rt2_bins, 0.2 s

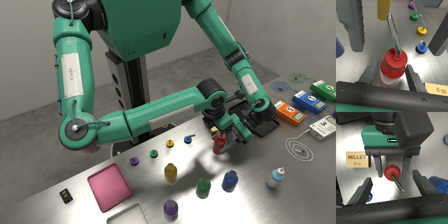R 553 10 121, 10 30 -95, 99 -15 6, 86. L 556 15 45, -25 -75 -62, -95 31 0, 58. Camera 834 -429 711, -57 42 -70, 61 79 -2

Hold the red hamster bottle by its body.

0 129 129 129 115 132 129 56 128 127 126 106 135 128 120
